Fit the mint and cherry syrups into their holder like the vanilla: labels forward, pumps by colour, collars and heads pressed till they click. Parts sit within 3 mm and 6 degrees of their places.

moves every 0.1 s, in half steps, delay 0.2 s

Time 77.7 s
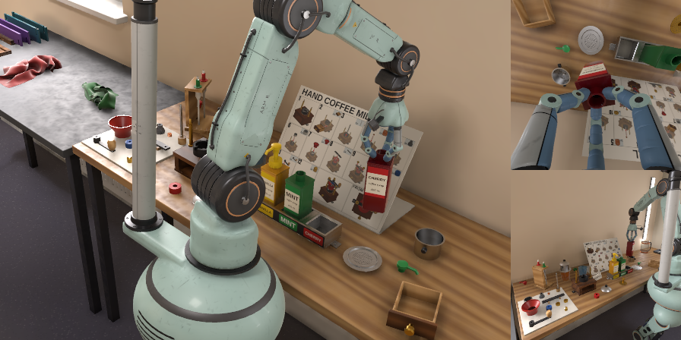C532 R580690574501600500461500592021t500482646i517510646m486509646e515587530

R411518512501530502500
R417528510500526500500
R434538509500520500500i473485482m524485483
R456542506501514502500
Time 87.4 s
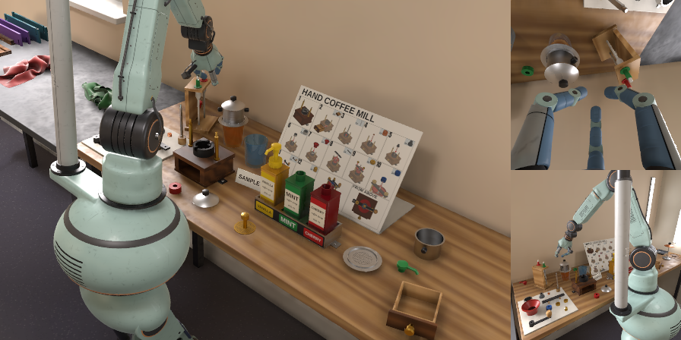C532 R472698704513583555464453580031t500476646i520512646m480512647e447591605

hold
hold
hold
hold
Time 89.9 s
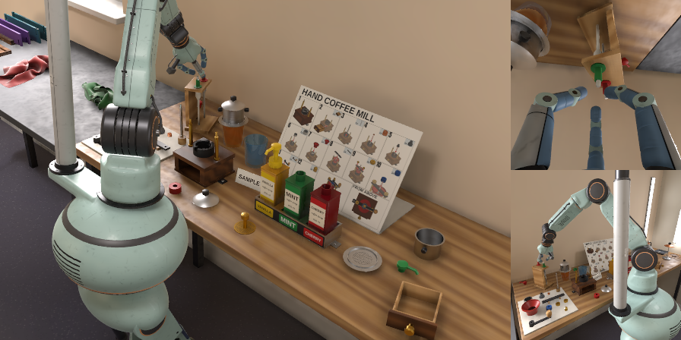C532 R460705729533582547453471583031t500476646i520512646m480512647e439604629

R500528500t500505500i496498501m505497500
R500524500i492495501
R500516500t500505500i496498500m505497500
R502508499t500505500i495497500m505497500
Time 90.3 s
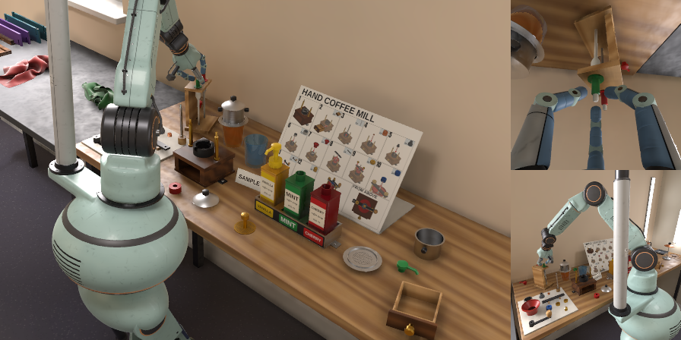C532 R460711730533582547452471583027t500479647i519511647m482511647e439607632

Rt500505500
R500500500t500502499i495497498m504497498
Rt500501500i499499499m501499499
Rt500503499i495497498m505497498
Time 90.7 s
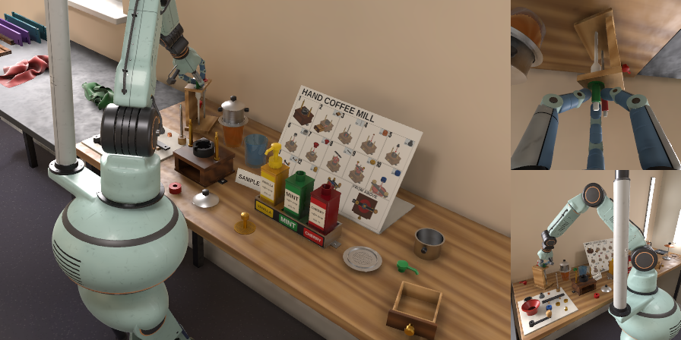C532 R460713730533582547452471583016t500484647i514508647m487508647e439607632

Rt500507497i493495496m508496496
Rt500505498i495496498m505497498
Ri495496498m503498499
Rt500504498i495495497
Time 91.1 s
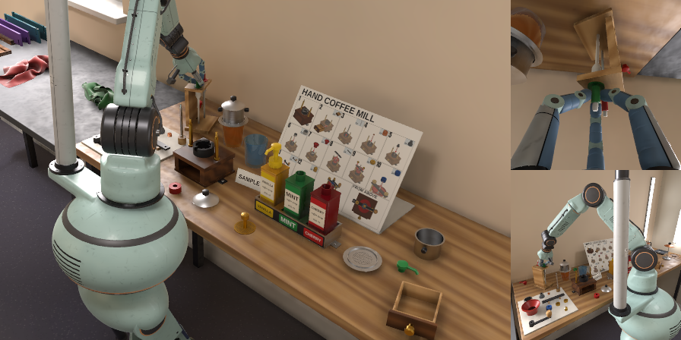C532 R460713730533582547452471583008t500486646i511508646m493504644e439607632

Rt500505498i494494497m503499499
R500498500t500504498i496495497m501499499
R500490500t500503499i497495498
R500478500i498496498m499500500
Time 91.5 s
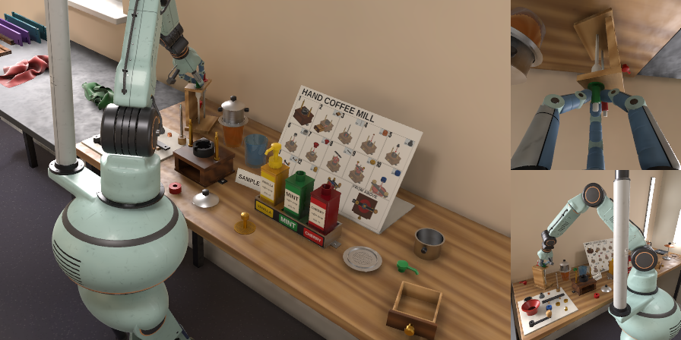C532 R460713730533582547452471583008t500486646i511507646m493504644e439607632

R500458500
R500440500i498496499
R500420500
R500404500m501500500
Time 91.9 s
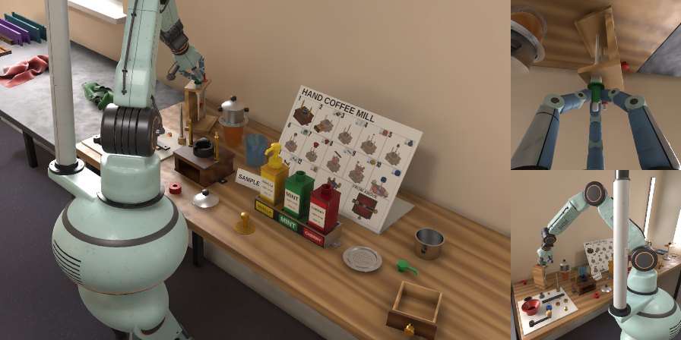C532 R460706730533582547452471583009t500485646i512507646m492504644e439603628

R500394500
R502392499
R508396487500502500500t500502499m500501500
R517406471500506500500i498497498m499501500
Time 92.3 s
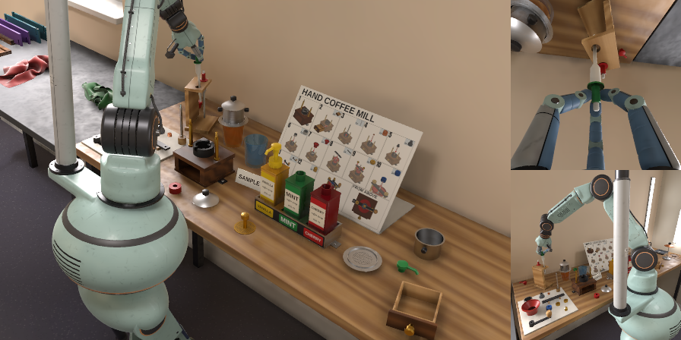C532 R460685730532582547452471583009t500486646i512507647m493504645e439597620

R533432443500512500500t500501500i499497499m498501501
R546458419500516500500i499498499
R552476407499520498500t500503499i497496498m500499500
R553484405499524498500i497497498m501500499
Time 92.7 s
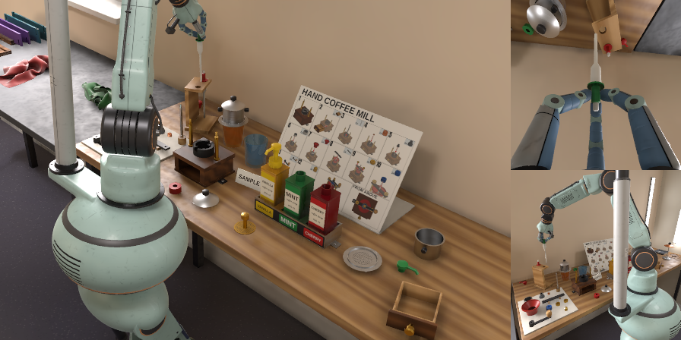C532 R465668720535582545458471586010t500485647i512507647m492505645e440590606

R552490407500526500500i498497499m501500500
R552492407498528501500
R551492409497530500500t500502499m499500501
R551492409499532498500i498498499
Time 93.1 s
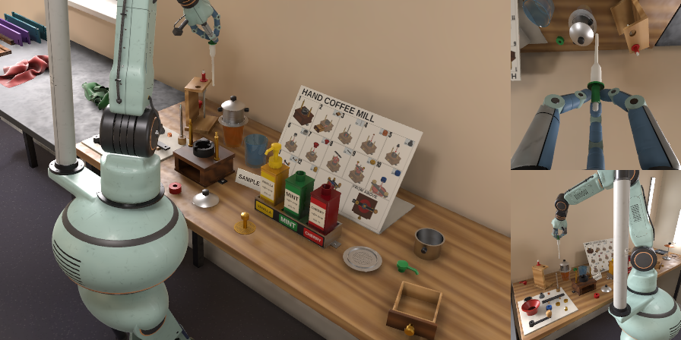C532 R477664700542582539473470592010t500485647i512507647m492505645e440585592

R550494411500534500500m499500500
R550494414498534501500i499498499
R550494414498534501500m499501500
R550492414499534498500t500501500
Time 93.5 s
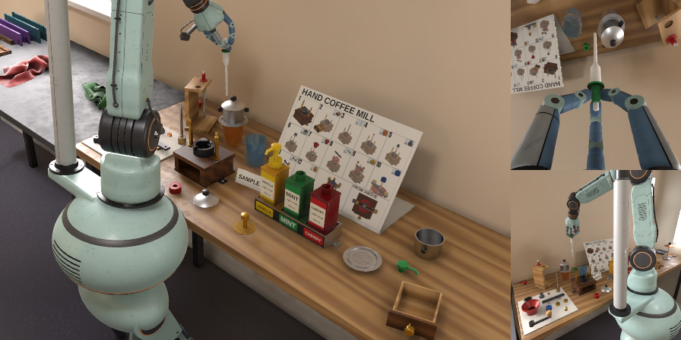C532 R488662680550582528496470595010t500485646i512508647m491505645e439583580

R550492414499536498500
R547494416498536501500t500502499i498497498
R547494416498534501500i498498499
R548494415500534500500t500502499
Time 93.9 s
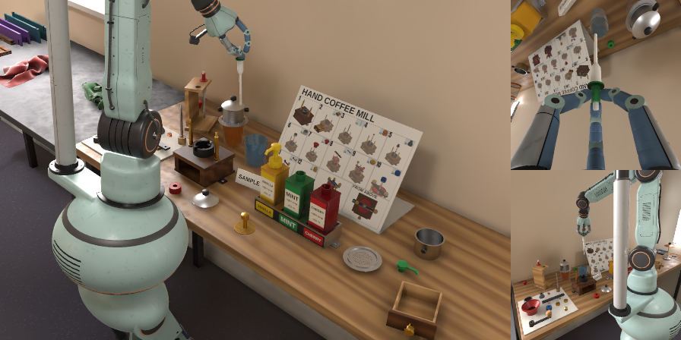C532 R499661660555582514520471593011t500485647i513507647m491505645e437582573

R550492414499534498500t500503499i497497499m502499500
R550492414497534500500t500504498i495495497m504498498
R551492413498534501500
R551492413500532500500t500503499i497496498m501499499
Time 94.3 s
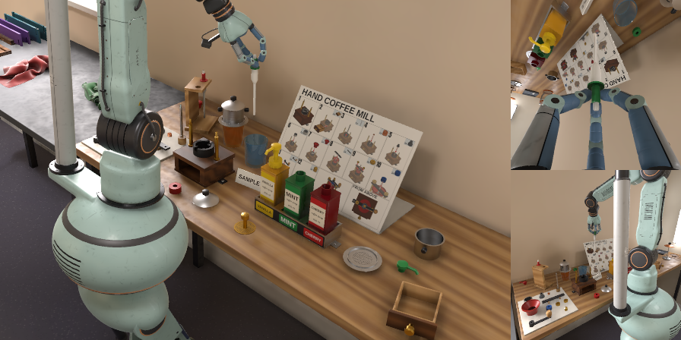C532 R510659641556583500543471585010t500485646i512507647m491505646e434582568

R552494410499530498500i498497499m499500501
R554496409499530498500
R554498409499528498500m499501501
R555504408499526498500t500502499i498497499m499501500
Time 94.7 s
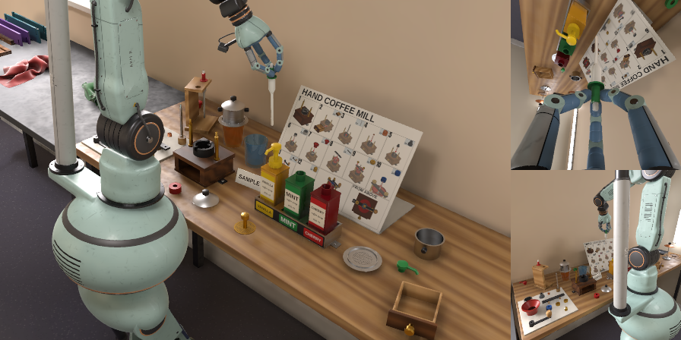C532 R521658621554583487562471573009t500485647i512507647m493504645e430582568

R553516412500524500500m499501500
R547526421498520501500i499498499
R538536439497514500500m499501501
R526544457499510498500t500501500
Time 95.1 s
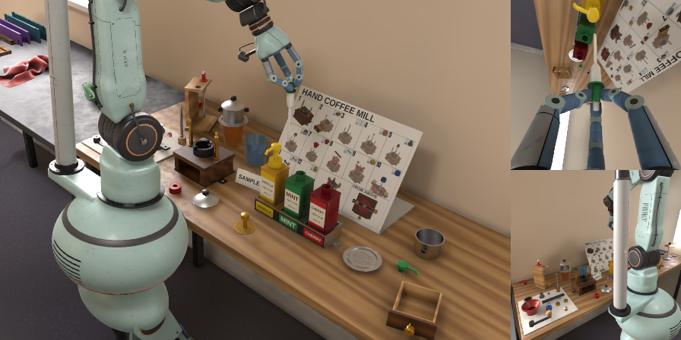C532 R533660601551583477575471560010t500485647i512507647m492505645e431582571

R514544475499506498500
R506534491499504498500
R502520499
hold
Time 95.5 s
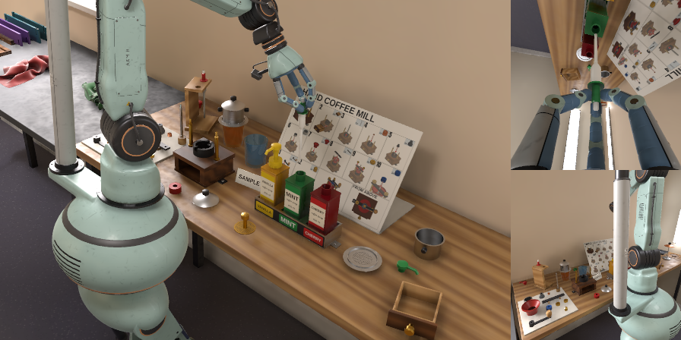C532 R538669593549583473578471555011t500485647i513507647m491506646e436582574

hold
hold
R506504498498500501500
R510510498495500503500
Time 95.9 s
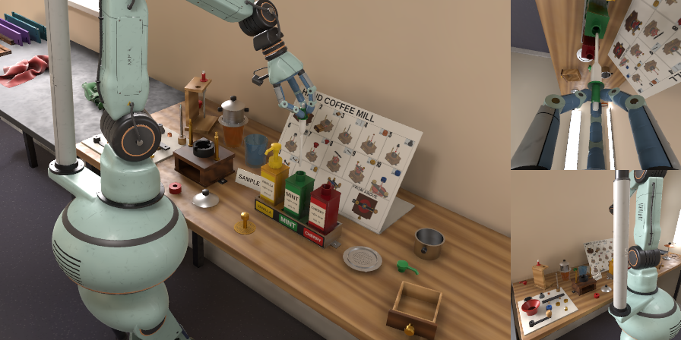C532 R538671593549583473579471554011t500485647i513507647m491506646e436582574

R507518500
R503524500
R500532500
R500544500
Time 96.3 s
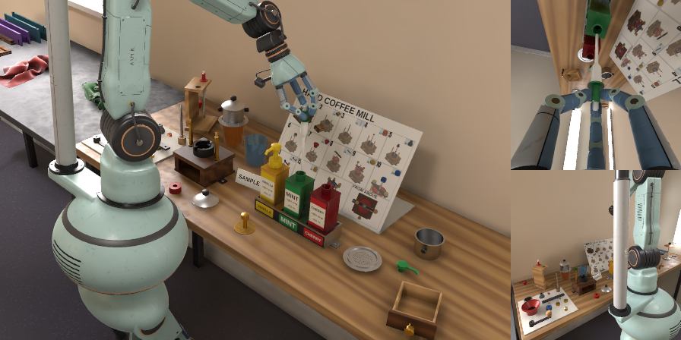C532 R539674592548583471579473555011t500485647i513507647m491506646e440583576

R498558501
R500568500
R500574500
R500572500
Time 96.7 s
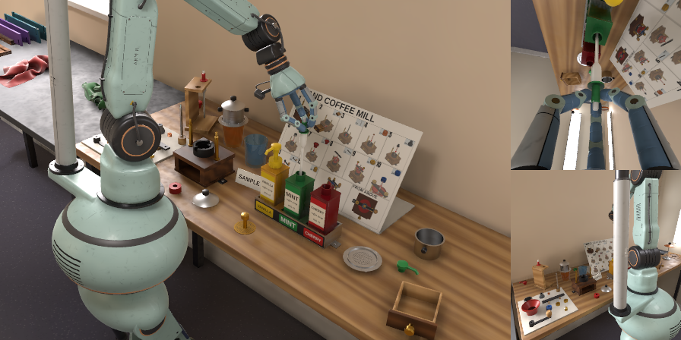C532 R539684592548583471579473555011t500485647i513507647m491506646e446584579

R497566500
R497558500
R500546500
R500538500
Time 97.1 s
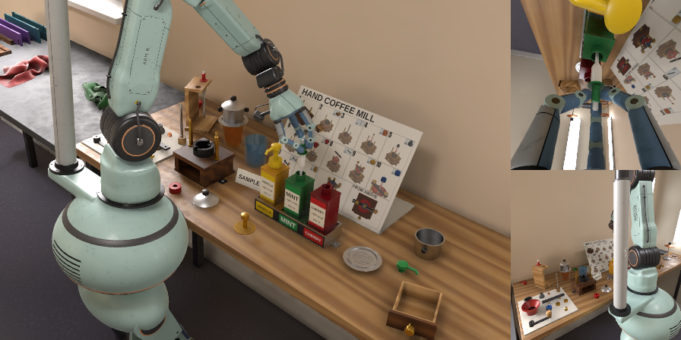C532 R539699592548583471579473555011t500485647i513507647m491506646e455586584

R500532500
R500532500
R500526500
R498522501
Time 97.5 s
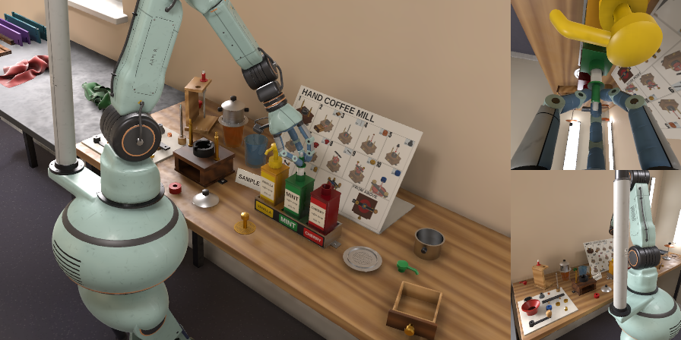C532 R539708593548583471579473555011t500485647i513507647m491506646e461588587

R498516501
R500512500
hold
hold
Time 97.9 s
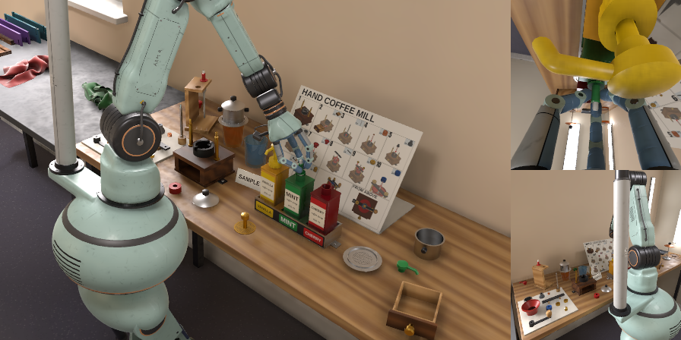C532 R539712593548583471579473555011t500485647i513507647m491506646e463589588

hold
Rt500501500i500499500
Rt500499500i500499500
Rt500498500i502501500m498501500
Rt500495500i504502500m496502500
Rt500491500i509505500m490506501
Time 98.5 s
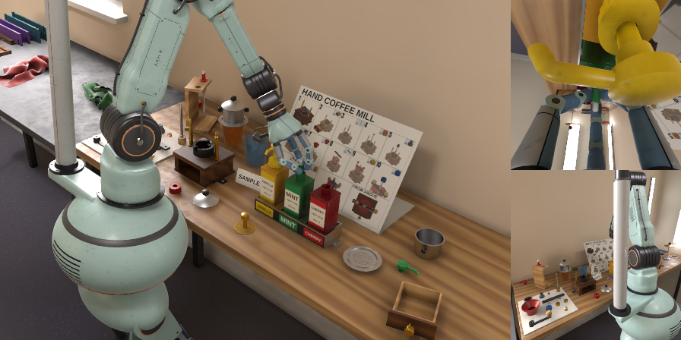C532 R539713593548583471579473555012t500484647i513508647m491506646e464590589

Ri507504500
Rt500496499m493504500
hold
hold
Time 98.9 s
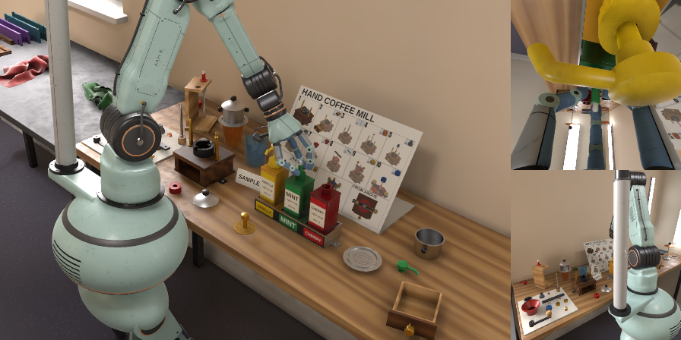C532 R539713593548583471579473555029t500476647i520512647m482511647e464590589

hold
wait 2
R500482500
R500462500
R496440505501498502500
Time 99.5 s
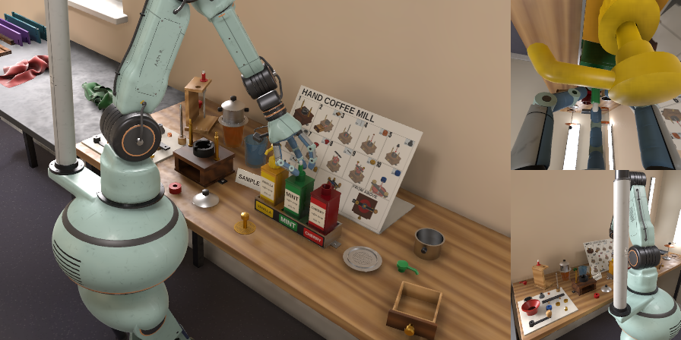C532 R539711593548583471579473555031t500476646i521512647m480512646e462589588

R492426513500496503500
R480428538501490502500
R468436566504484502500
R460454582508480504500
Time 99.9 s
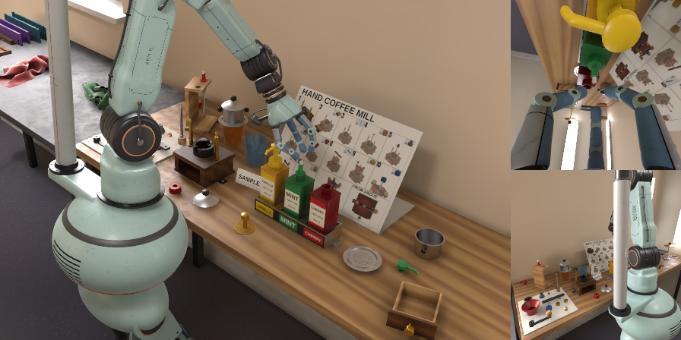C532 R537697597549583473577474558031t500476646i521512647m480512646e451585583

R457472589513478505500
R456486587518474505500
R458492583522472504500
R460496579522472504500
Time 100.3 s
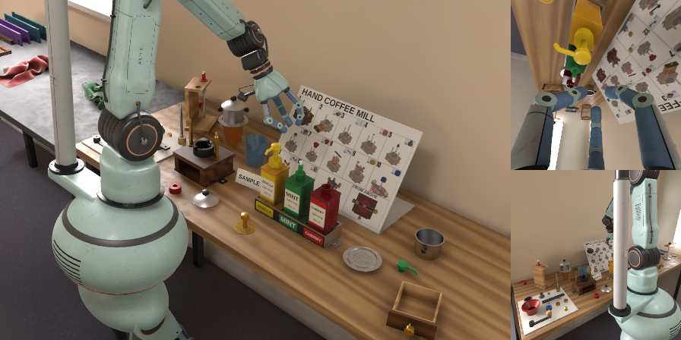C532 R528690615549586489567470568031t500476646i521512647m480512646e442583579

R463500577522470504500
R462502575525470504500
R463502572524470503500
R464500574522468504500
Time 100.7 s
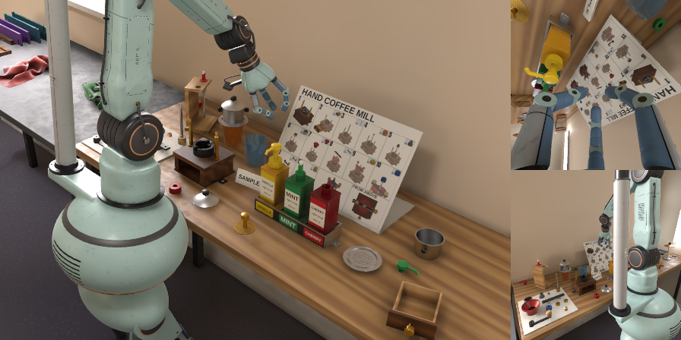C532 R519689633547587514553460575031t500476646i521512647m480512646e439582576

R463502577521466502500
R461502581517466500500
R459502585512468499500
R457502589506468498500
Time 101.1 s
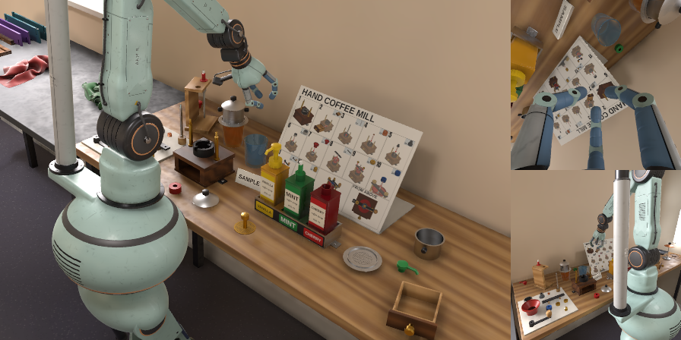C532 R511688650540584536535450579031t500476646i521512647m480512646e439583576

R455502592503466498500
R455502592500466497500
R453502594499466496500
R453502594500468493500
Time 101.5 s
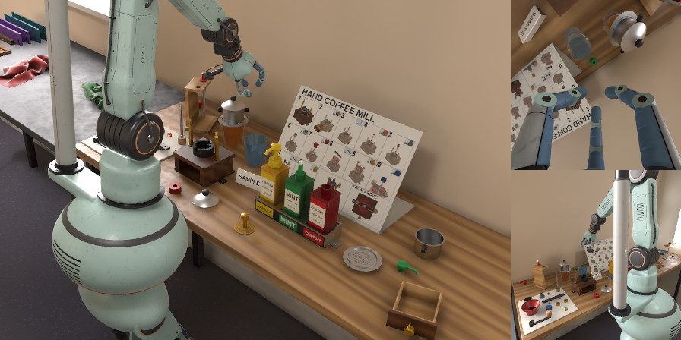C532 R501688669531583547514447584031t500476646i521512647m480512646e443584582

R453500594500468493500
R455500592500468493500
R453502596500468493500
R453502596500470493500
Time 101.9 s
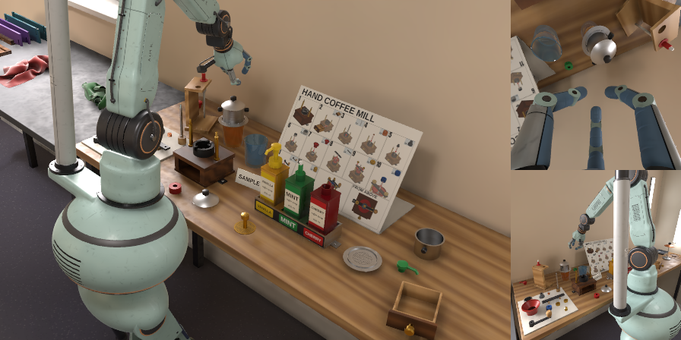C532 R491688690524582552490448585031t500476646i521512647m480512646e446586592

R453500596501472492500
R453500596500474490500
R453504596498476490500
R453508596494480485500
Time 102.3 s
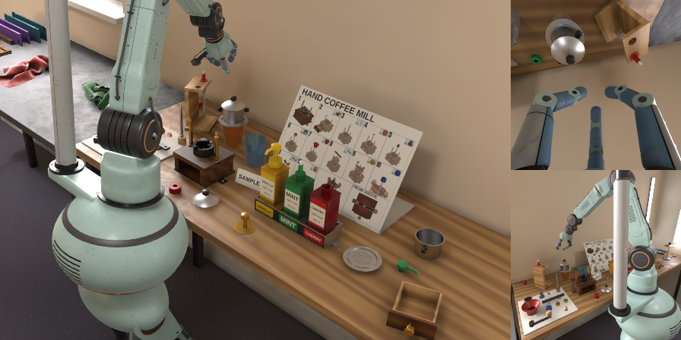C532 R480688711518581556469450581031t500476646i521512647m480512646e448591605

R453514594491484480500
R455522590490488478500
R460532579491490480500
R469542561493492483500
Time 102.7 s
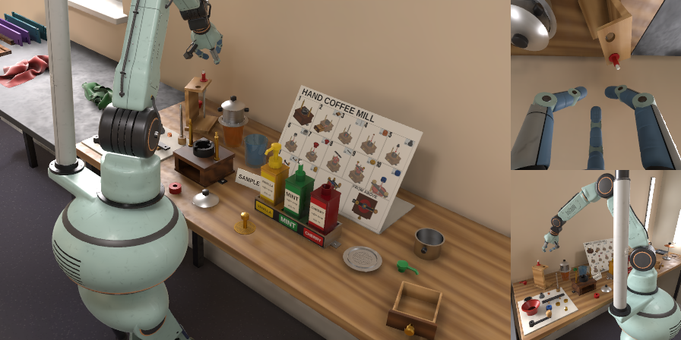C532 R470691731522582553453462579031t500476646i521512647m480512646e445599622

R481546543495496486500
R490542524497498492500
R494534512498498497500
R497518502499498498500
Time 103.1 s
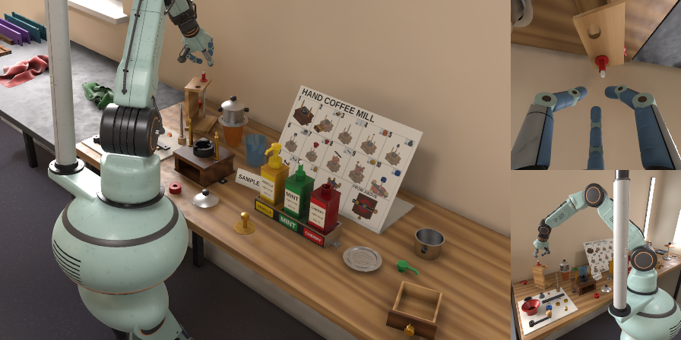C532 R465700741529582550446471579031t500476646i521512647m480512646e442608633

R500506500
hold
hold
R495506503
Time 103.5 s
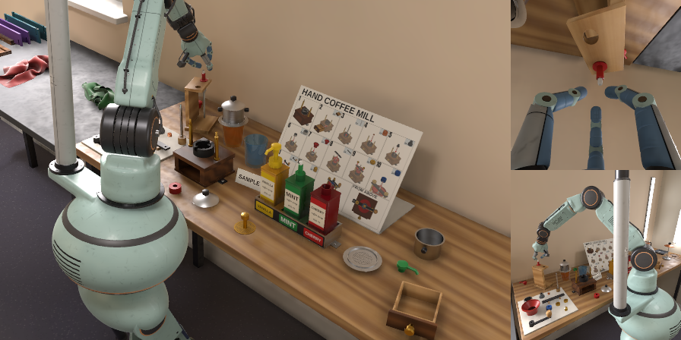C532 R465703742529582549445472579031t500476646i521512647m480512646e442609635

R491514509
R493524507
R498530504
R500530500
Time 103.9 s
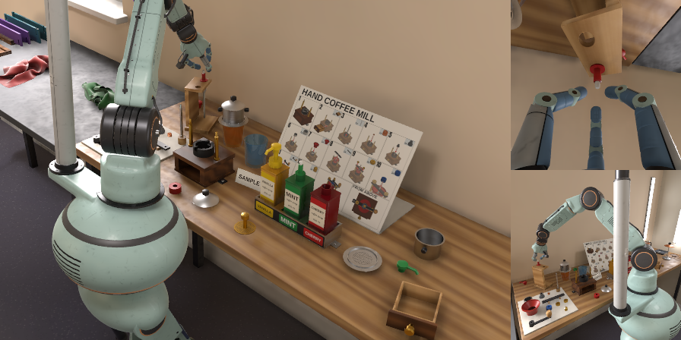C532 R464706743529582549446472579031t500476646i521512647m480512646e442611636

R500528500t500505500i495497500m503498500
R500522500t500510500
R500516500t500504501m503498501
Rt500504500i495497499m504498500
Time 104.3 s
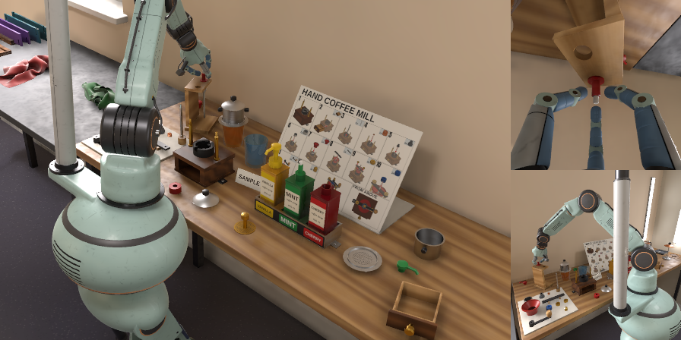C532 R463712743529582549445472579025t500480646i518511647m482511646e442614639

R499504498t500503500i496497500m504497500
Rt500501500i499499500m503498500
R500500500t500504499i496497498m504497498
Rt500507497i492495496m508496496
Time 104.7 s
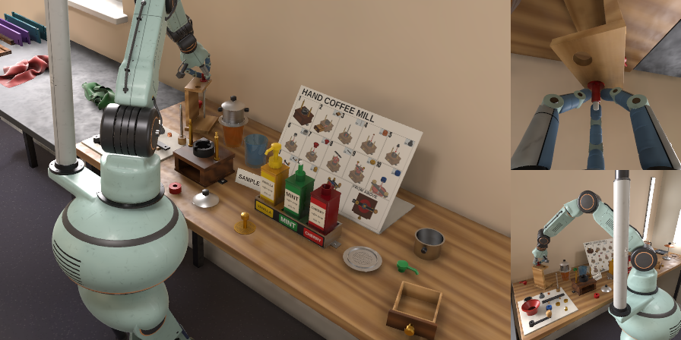C532 R463713743529582549446471579016t500485647i514508647m486508647e442614639

Rt500509496i490494494m510494494
hold
Rt500508497i491492495m505497498
Rt500505498i495494498m500500501
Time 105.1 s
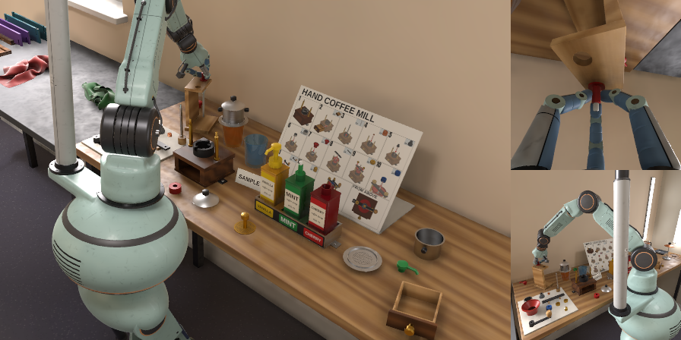C532 R463713743529582549446472579008t500487646i511508645m493504643e442614639

hold
R500498500i495494497
R500490500t500504498i496494497
R500478500i498494498m499501500
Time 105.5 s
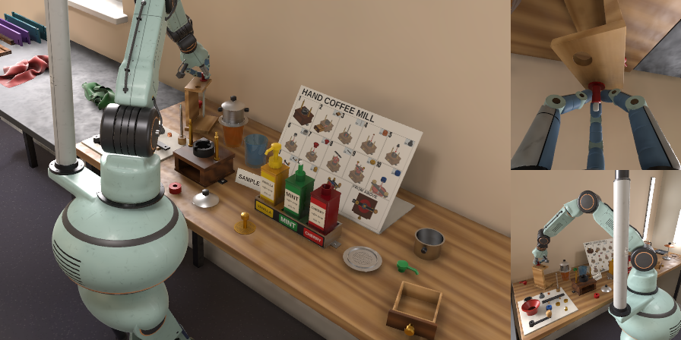C532 R463713743529582549446471579009t500487646i511508646m492505644e442614639

R500460500t500503498i499495498
R500442500m498501500
R500424500t500503499
R500406500i497496498m499500500
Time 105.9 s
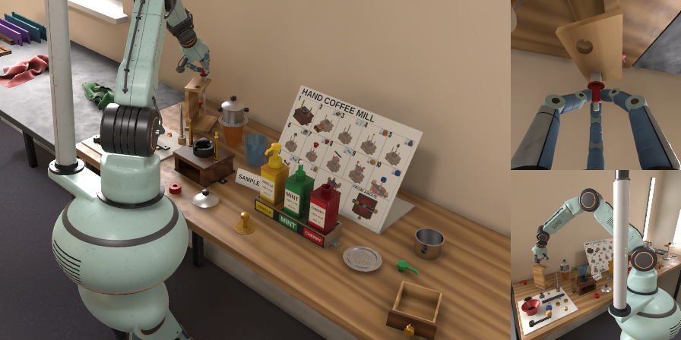C532 R463705743529582549445471579010t500486646i513508646m491506644e442611636

R500398500
R500392500m501500500
R504398492500502500500t500504498
R512406479500504500500
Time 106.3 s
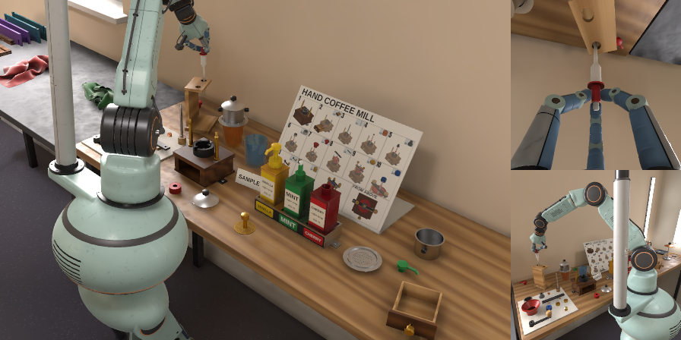C532 R463683743529582550446471579011t500486647i513507646m490506644e441604629

R528430449500508500500
R541458423500512500500
R551474409500516500500i496495498m500499500
R551484406500518500500t500504498i495495497m501499499
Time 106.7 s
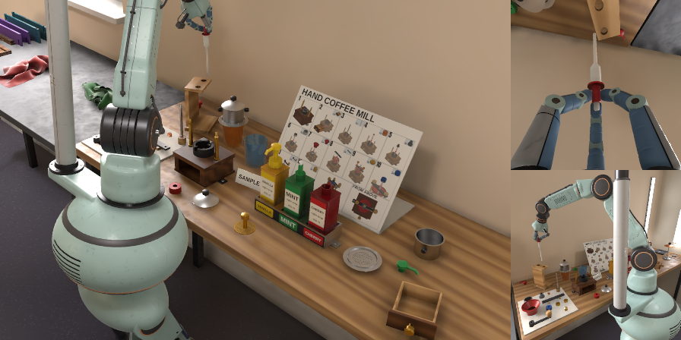C532 R469667733531582548450471582010t500486646i513508646m491506644e442596618

R550488407499520498500t500505498i494494497m503498499
R548492408497522500500t500506497i493494496m504498498
R550494407498524501500t500507497i492493495m504498498
R550494407498526501500t500508496i491493494
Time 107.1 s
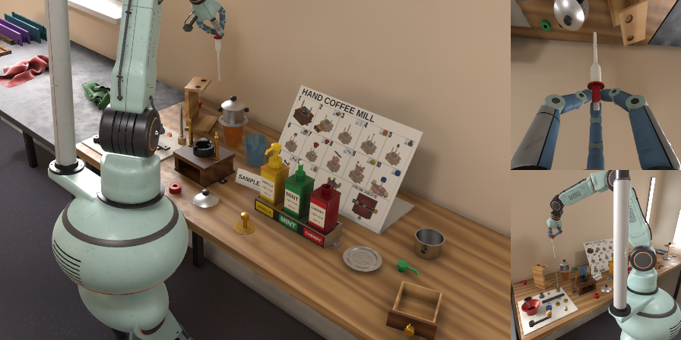C532 R480664712538582543462471588008t500486646i512507646m493504643e443589602

R549494410497528500500i491492495m503498498
R549494410497528500500
R549494410499528498500i492492495
R548494411500530500500
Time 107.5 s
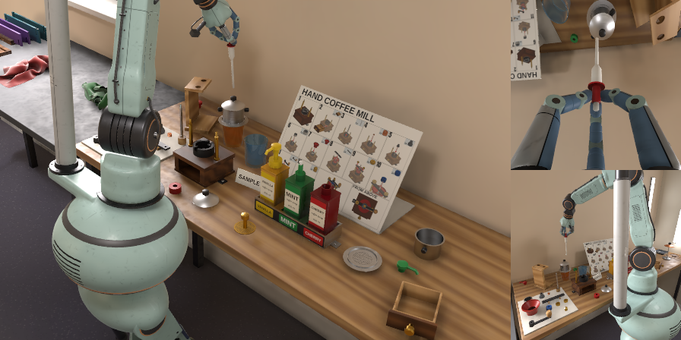C532 R492663692545582535480471594007t500487646i511508646m493504643e442585590

R547494414498532501500
R547494414498530501500
R549494412499530498500
R546494412499532498500
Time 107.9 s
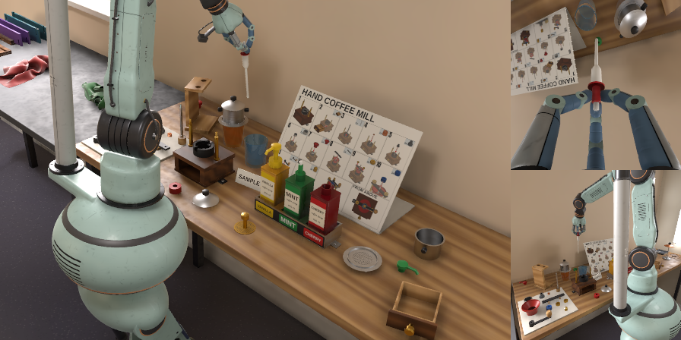C532 R501662675551582525499471596007t500487646i511508646m493504643e440583582

R546494412497532500500
R549494412498532501500
R548494415498532501500i493491495
R548492415499530498500
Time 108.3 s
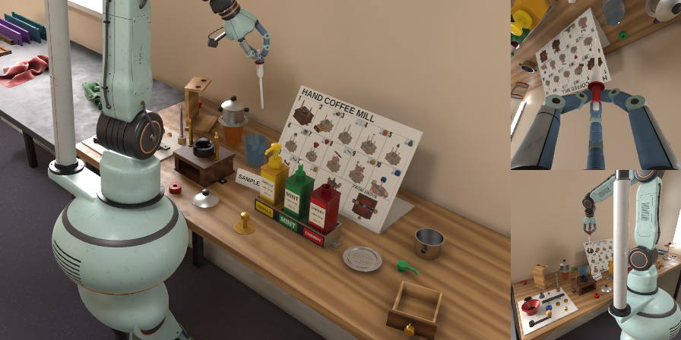C532 R513661652555582511524471593007t500487646i511508646m493504643e437582573

R547494414499530498500
R549494412500530500500
R550494411498530501500
R550494411497530500500
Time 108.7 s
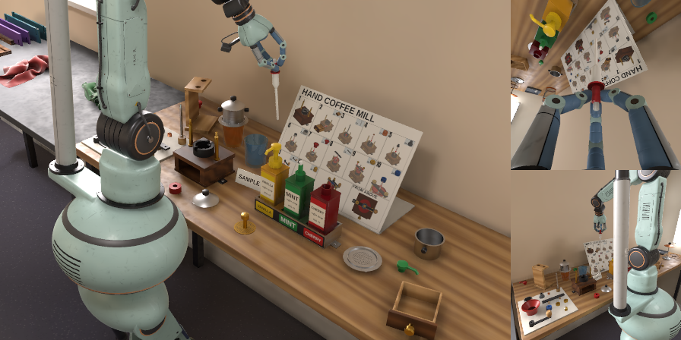C532 R523659633556583499544471585007t500487646i512507646m493504643e434582570

R549494412499528498500
R551494409499528498500
R550494411500526500500
R552496410500524500500
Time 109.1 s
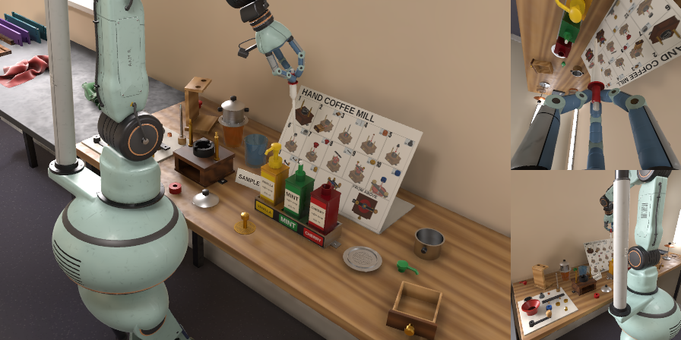C532 R534658613555583487561471574007t500487646i512507646m493504643e433582571

R552500410497522500500
R552506410497520500500
R548518415499518498500
R546528422499516498500i493490495m503500499
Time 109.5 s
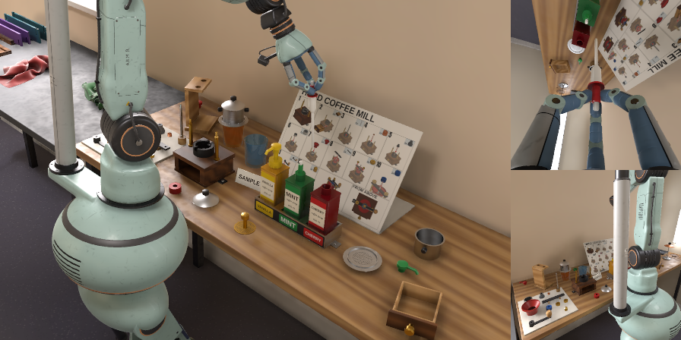C532 R545658593551583478573472563007t500487646i512507646m493504643e436582574

R535540439499512498500
R523544460499508498500
R512540479
R506534491500502500500t500507497i494492496m500499500
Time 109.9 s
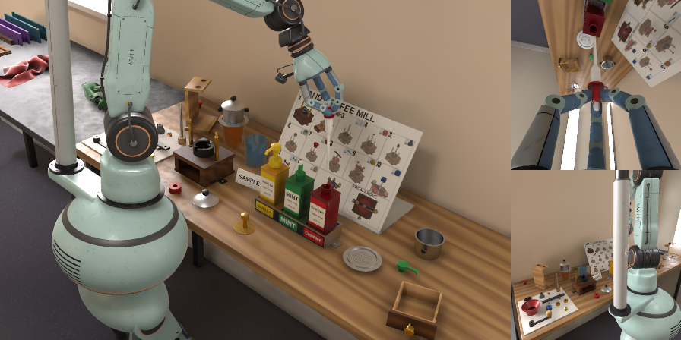C532 R553665580549583473578471556007t500487646i512507646m494504643e441583576

R503518498500502500500t500505498i495493497m498501501
R500506500
hold
Rt500504498i496496497m499500500
